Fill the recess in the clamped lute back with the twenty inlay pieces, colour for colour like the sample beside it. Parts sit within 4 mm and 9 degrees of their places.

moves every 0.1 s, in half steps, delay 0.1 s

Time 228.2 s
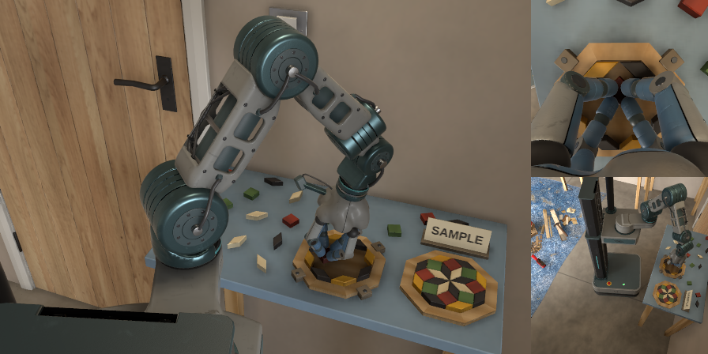C535 R527694466480598507590516541013t500484657i516500656m500516656r485500656e500576437

R480500508
R494500502
Ri499500500r501500500
hold
R500498500
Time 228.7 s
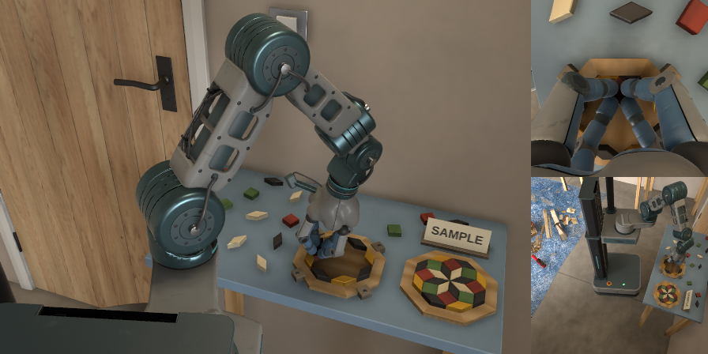C535 R524694467480598508590515541012t500484657i515500656m500515656r485500656e497575438

R502488498t500501500
R502474500t500492500i508500501m500508501r491500501
R486464514500498498500t500489500i512500501m500512501r488500501
R464464532500494494500t500490501r489500501
R443478547498494492500
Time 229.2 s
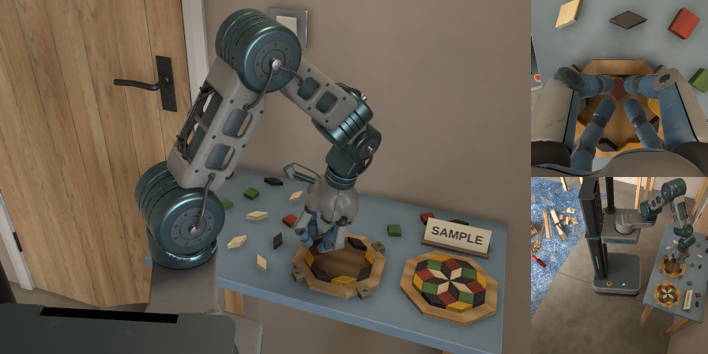C535 R522688469481598507590514542029t500476657i523500657m500523657r477500657e494573437

R431490557498494492500
R427498563498494494500
R425500563498494494500
R427500563500494492500
R427500563500494492500
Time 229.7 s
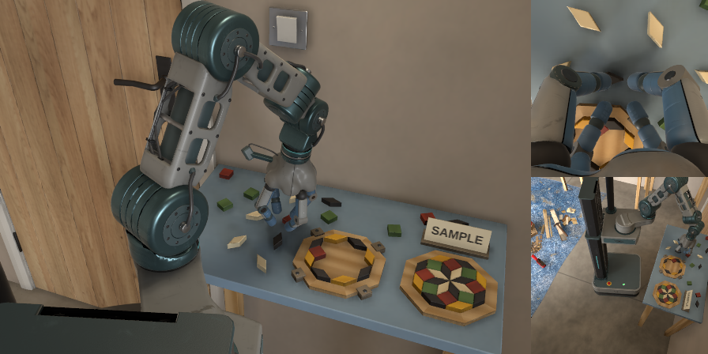C535 R503686485487599504588509546035t500473658i527500657m500527657r473500657e479572442

R425500561498494494500
R425500563498494494500
R427500563498494492500
R427500561500494492500
R433498555500494494500
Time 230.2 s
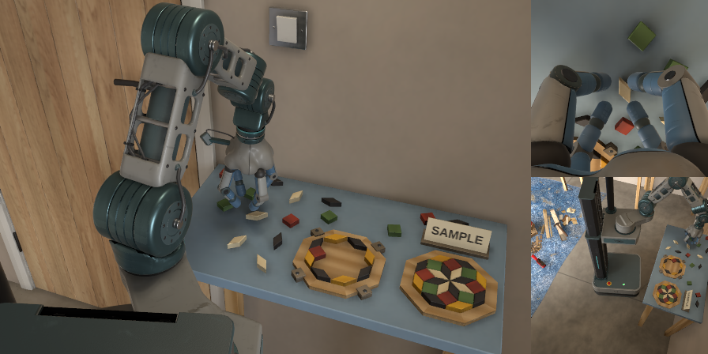C535 R484686502494600502586504551035t500473658i527500657m500527657r473500657e467574450

R441500547498494494500
R458504535498494494500
R474506522498494494500
R490504510
hold
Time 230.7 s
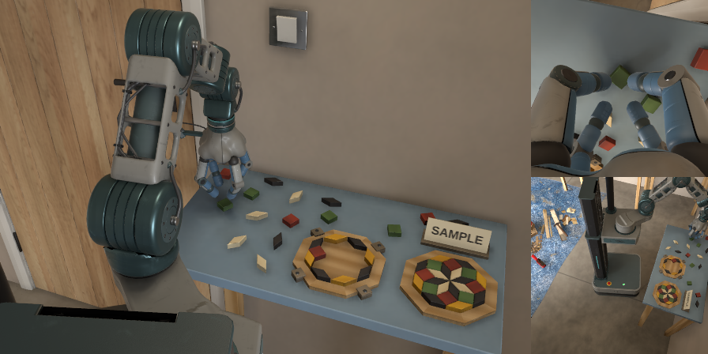C535 R472687511500600499583501555035t500473658i527500657m500527657r473500657e458577456

hold
hold
R500530500502492500500
R500558500502486498500
R500556500500490500500
R500534500500496500500t500506500i495500500m500495500r505500500
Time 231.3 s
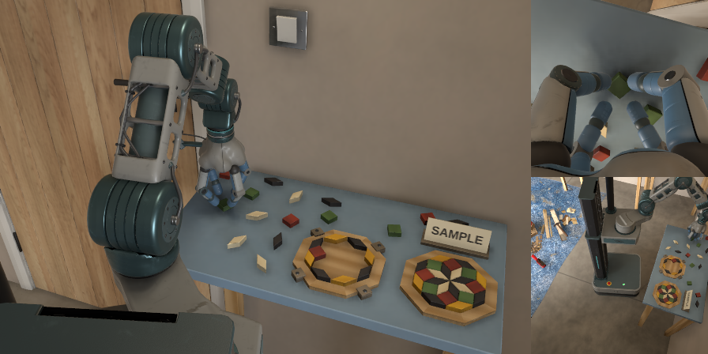C535 R472695512500600500580500561035t500473658i527500657m500527657r473500657e459580459

R502516500
Ri495500500m500495500r505500500
Rt500503499i496500499m500497499r503500499
Rt500505498i492500497m500492497r507500497
Rt500507497i491500496m500491496r509500496
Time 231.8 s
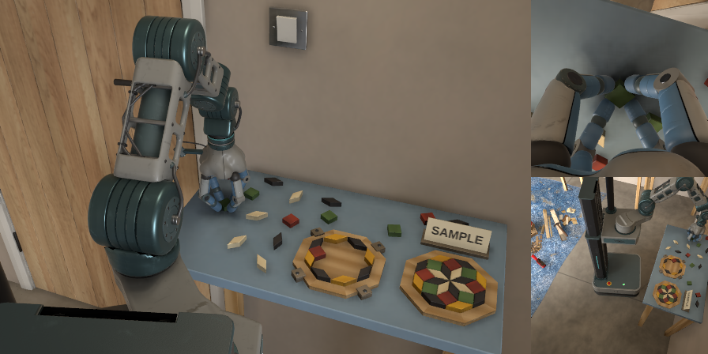C535 R472698512500600500579500561025t500479658i522500658m500523657r478500657e459582461

Rt500505497i492500496r507500496
R500498500i493500497m500493497r506500498
R500484500t500504498
R502468498500498500500t500506498i491500496m500491496r508500497
R514456486500492500500m500490496r509500496e496480472
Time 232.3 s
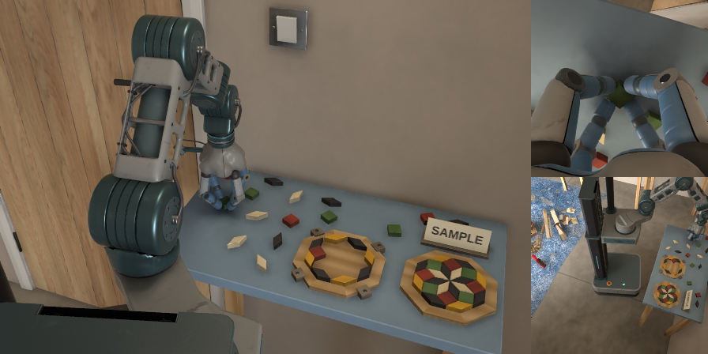C535 R472696512500600500579500561023t500480657i521500657m500522657r479500657e459581461

R532452474500486500500i490500495m500490495
R549462455500482500500t500507497m500489495r510500495
R567476443498482500500
R575488437498482500500
R575496435500482500500
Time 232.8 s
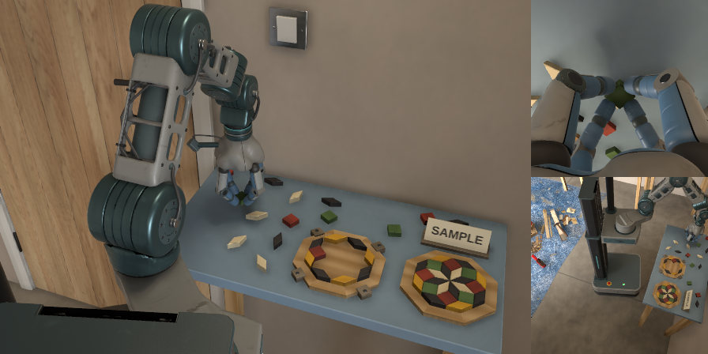C535 R484686501500600500570500572023t500480657i521500657m500521657r479500656e462574451

R575500433500482500500
R575500433498482500500
R575500433498484500500
R573500435498484500500
R573500435498482500500
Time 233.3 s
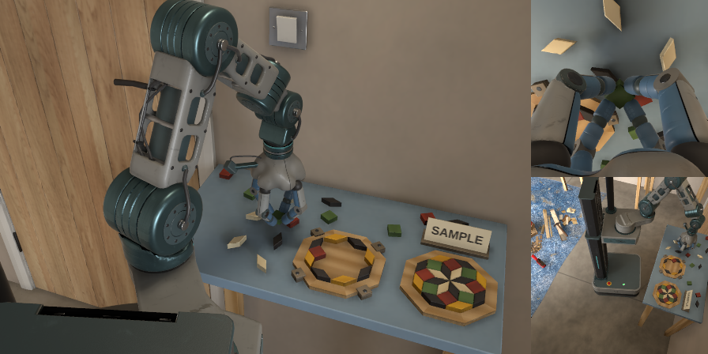C535 R504686483500600501557500582023t500480657i521500657m500521657r479500656e472570443

R575500435500482500500
R575500433500482498500
R575500435500482498500
R565504441498482500500
R555510451498482500500
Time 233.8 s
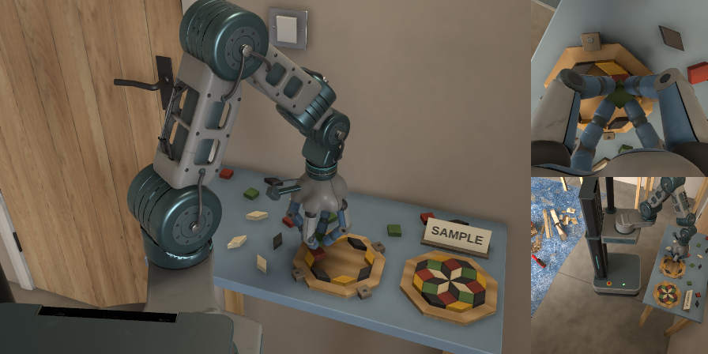C535 R524686466500600501542499591023t500480657i521500657m500521657r479500656e483569437

R538516468500482500500
R520518484500484500500
R506512494
R500502498498496498500
hold
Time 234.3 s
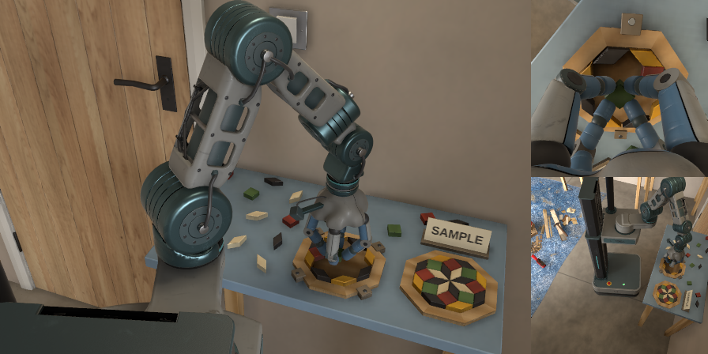C535 R531690459500600500530500595023t500480657i521500657m500521657r479500656e491570435

R500500500500500500500
hold
hold
R498516500500502500500t500506498i491500496m500490496r508500497
R498532500500504500500t500504498i493500497m500492496r506500497
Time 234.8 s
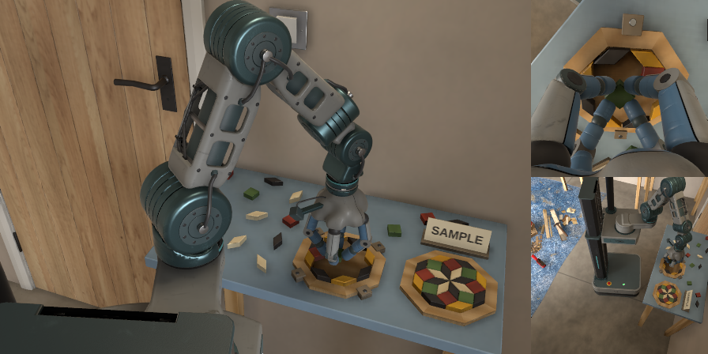C535 R531690459500600500530500595023t500480657i521500657m500521657r479500656e491570435

R500534500t500503499i495500498m500494498r504500499
R500524500t500502499i497500499m500496498r503500499
Rt500501500i499500500m500499500r501500500
R500504500t500499500i501500500m500501500r499500500
R500500500t500497500i503500500m500503500r497500500
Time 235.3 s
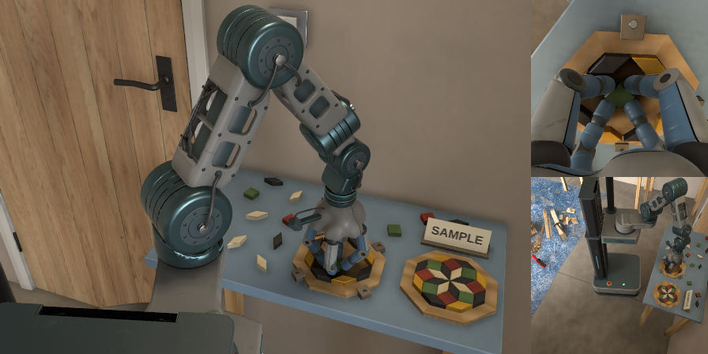C535 R531696459500600500531500595025t500479657i522500657m500523657r478500657e495572438

Rt500497499i503500499m500503499r497500499
hold
Rt500497500i502500500m500501500r499500500
Rr499500501
R500498500t500503501i496500501m500496501r504500501
R502486500498500504500t500501500i499500500m500499500r501500500
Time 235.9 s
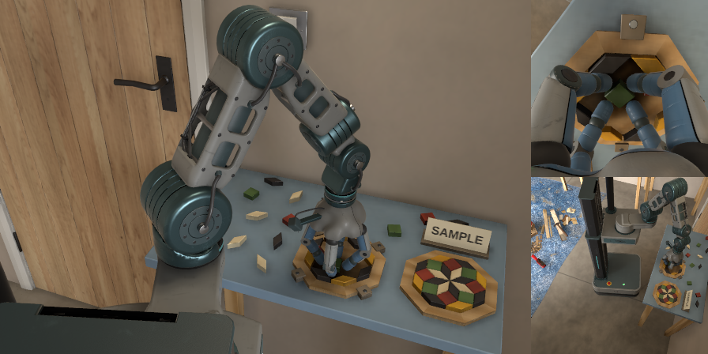C535 R531696459500600500531500595032t500474657i525500657m500526657r475500657e495572438

R502474500494500510500t500502499i497500499m500498499r503500499
R504478502492498516500t500505500i495500500m500495500r505500500
R506492504490498520500t500504501i496500501m500496501r504500501
R508502504488498520500t500504501i497500501m500497501r504500501
R506506504490498518500t500502500m500498500r501500500
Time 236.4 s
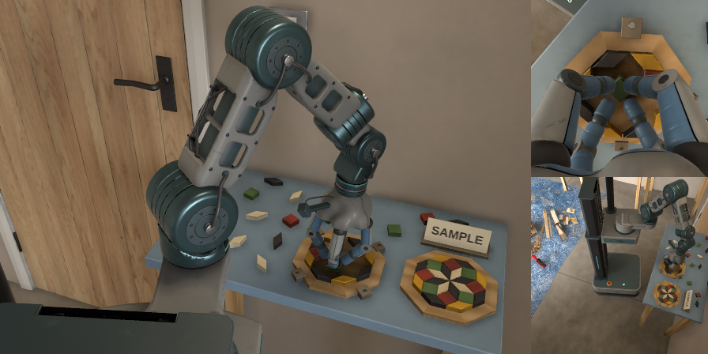C535 R531692460488599494530510595021t500480658i520500657m500520658r480500658e498573438

R502508502494500512500t500503498i496500498m500496498r504500498
R500510500t500502500i497500500m500497500r502500500
R488506498500504500500t500502500i497500499m500497499r503500499
R480502498502506500500t500501500
R474500498500508500500t500501499r502500499
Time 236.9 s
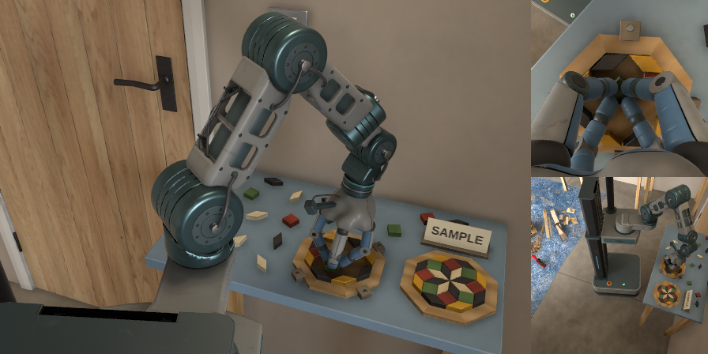C535 R530694460480598490530515594014t500484657i516500657m500516657r484500657e503576441

R476500498500508500500t500500501i501500501m500500501r500500501
R476500496t500499501i501500501r499500501
R478500494500502500500e478498496
R486500496
hold
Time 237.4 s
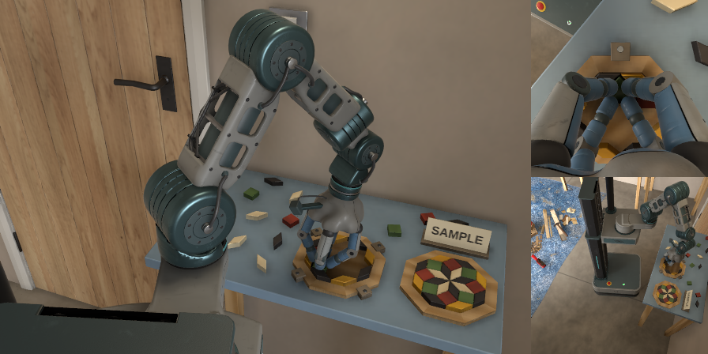C535 R524694459480598491534515593013t500484657i517500657m500516657r484500657e499574440

R498502498
hold
hold
R502488502
R504474506t500494500i506500500m500507500r493500501
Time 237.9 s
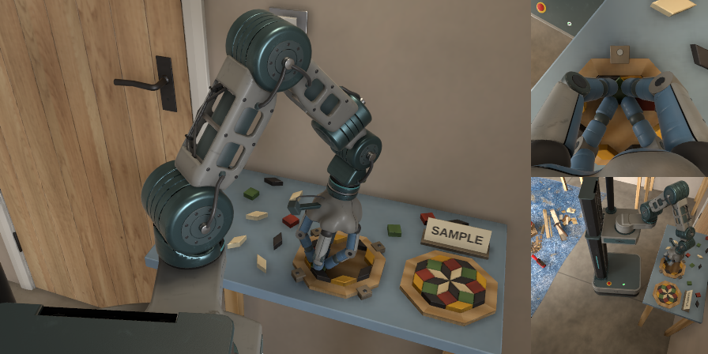C535 R524694459480598491534515593014t500483658i517500657m500516658r484500657e498574440

R492464522500504496500t500489500i511500500m500511500r489500500
R477464542502510494500t500491500i509500500
R459476567502512492500
R451492583500512492500m500502500r498500500
R447500589500512494500
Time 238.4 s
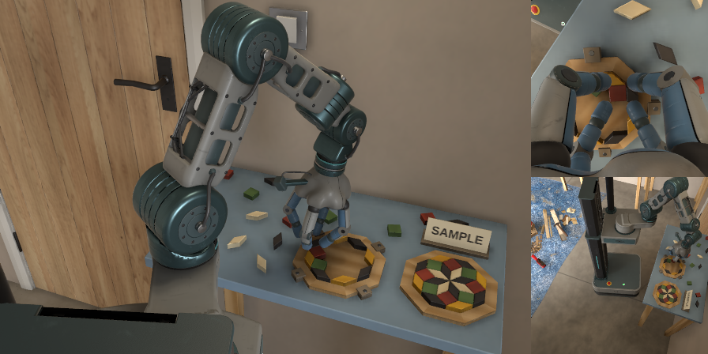C535 R518686470484599493541513590035t500473658i526500657m500527658r473500657e490572440

R445500591502512494500
R447498589504510492500
R445500589504510492500
R445500591504512494500
R447500591504512494500
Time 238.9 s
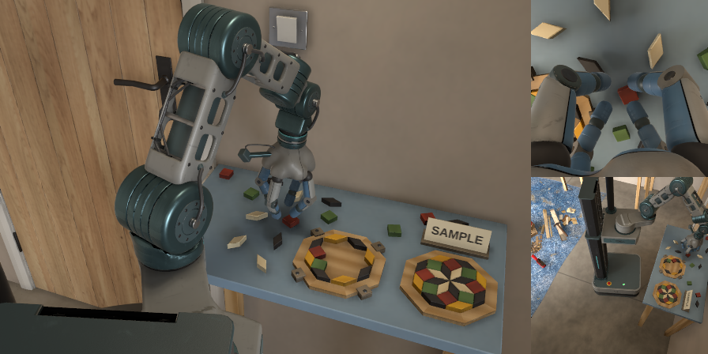C535 R504686494490599495552509585035t500473658i527500658m500527658r473500658e480575450

R447500589502512492500
R447500587504512492500
R451500579504510494500
R461500567504510494500
R473504546504512494500
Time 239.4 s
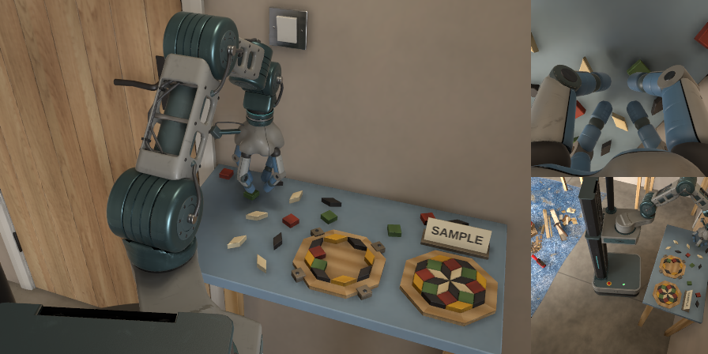C535 R491686517496600498561504579035t500473658i527500658m500527658r473500658e472581461

R482506526504512494500
R494504512504506496500
hold
hold
hold
R500530498500494500500
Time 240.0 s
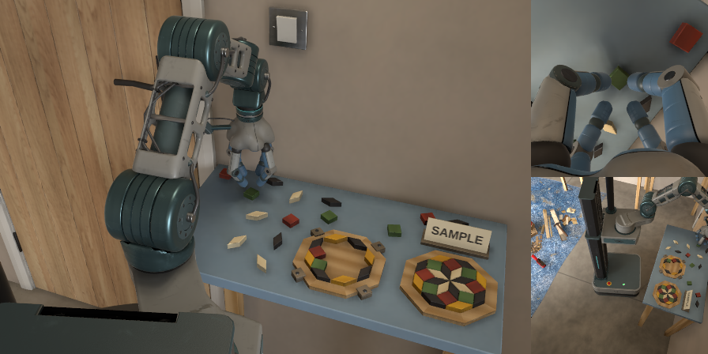C535 R488687522500600500566500575035t500473658i527500658m500527658r473500658e469583464

R500558498500488500500
R500556500500490500500
R500534500t500505500i495500500m500495500r505500500
R500514500
R502506500t500505500i495500500m500495500r505500500
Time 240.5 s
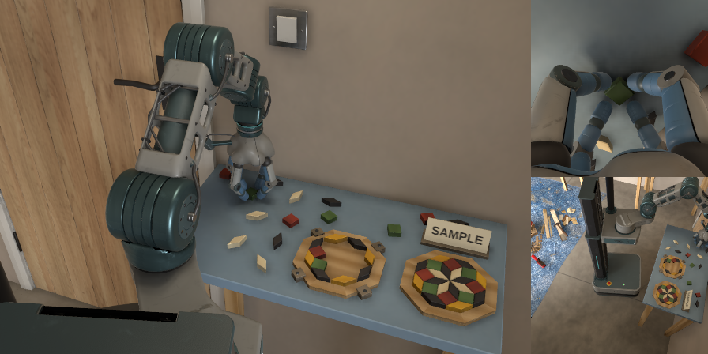C535 R487697522500600500561500579033t500474658i526500658m500526658r474500658e470588468

Rt500504499i495500498m500495498r505500498
Rt500506497i491500496m500491496r509500496
Rt500507497i489500495m500489495r511500495
Rt500506497i490500496m500490496r509500496
R500496500t500506497i489500495m500489495r511500495
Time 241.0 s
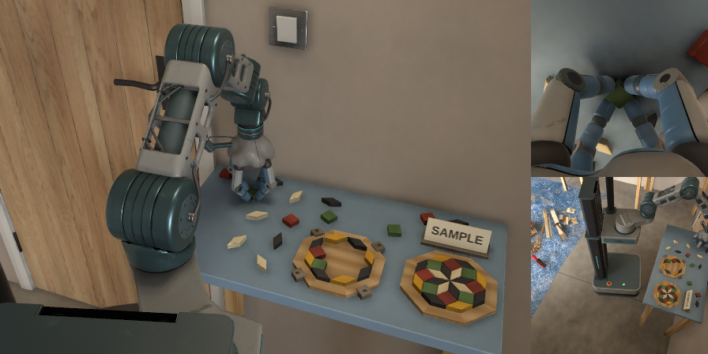C535 R488698522500600500561500579023t500479657i521500657m500521657r479500657e470588468

R500484500
R502470498500498500500
R512456486500496500500
R528452468500494500500
R547460447500494500500
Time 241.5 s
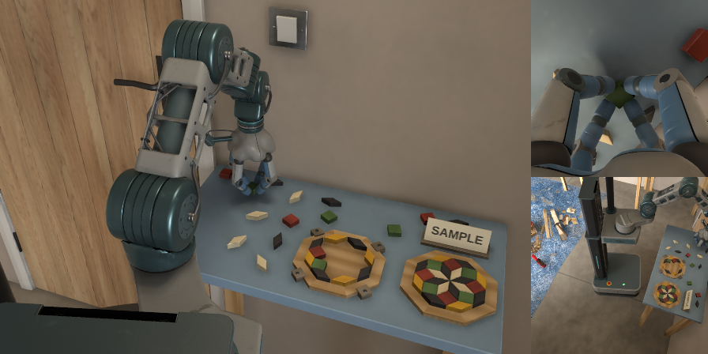C535 R489692521500600500560500580023t500479657i521500657m500521657r479500657e470585465

R561474431500492500500
R567488423498492500500
R569496421498494500500e523480460
R571500421498494500500
R569500419498492500500
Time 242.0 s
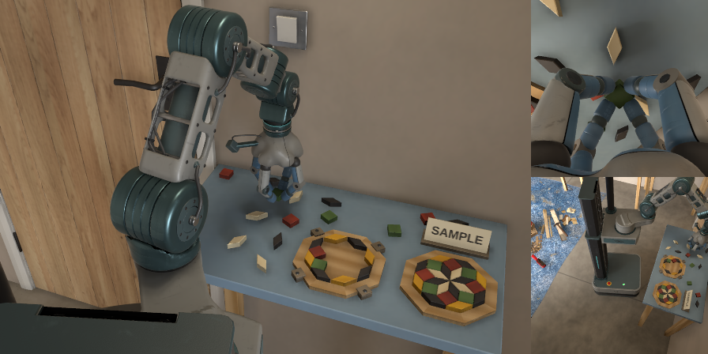C535 R504686503500600501555499584023t500479657i521500657m500521657r479500657e476576453

R571500421500492500500
R569500421500494500500
R569500421498494498500
R569500421498492498500
R561504431500492500500
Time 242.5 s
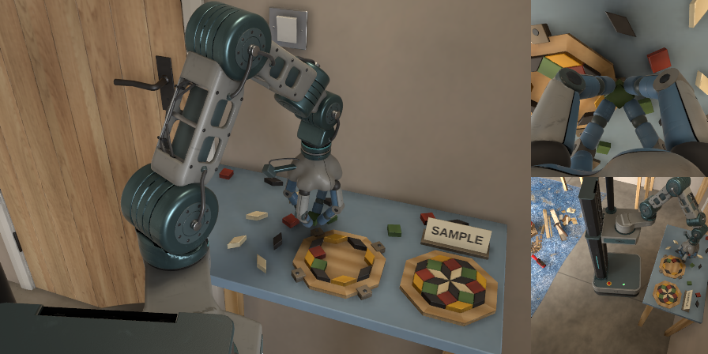C535 R523686481500600501549499587023t500479657i521500657m500521657r479500657e485572444

R549510443500494500500
R534516464498494500500
R518518480498494500500
R506512492
R500504498500498500500
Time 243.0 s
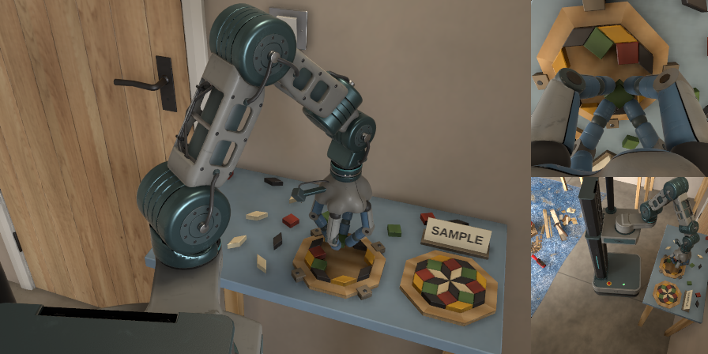C535 R534689469500600500543500590023t500479657i521500657m500521657r479500657e493572440

hold
hold
hold
hold
R500516500500506500500t500504498i492500496m500491496r508500496
R500532498500510500500t500503499i493500497m500493497r506500497
